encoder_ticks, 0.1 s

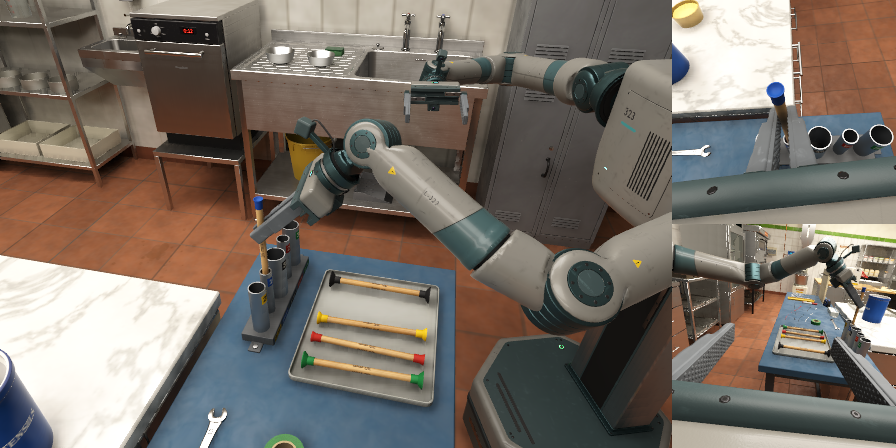R joints -7 80 7 122 -22 46 -74, 470 -274 1111, 26 96 -10, 97 -26 -3, 128. L joints 78 19 -55 74 45 -76 -150, 897 108 1071, 70 -17 -69, -24 -97 0, 10. Torso joints 668. Camera 845 756 1534, -10 -81 -57, -99 12 0
1973,2958,2133,3437,1799,2573,1202,128,2934,2269,1427,2895,2560,1188,336,10,668

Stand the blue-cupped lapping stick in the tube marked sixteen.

1972,2957,2134,3437,1798,2573,1202,128,2898,2276,1417,2907,2540,1217,347,0,669
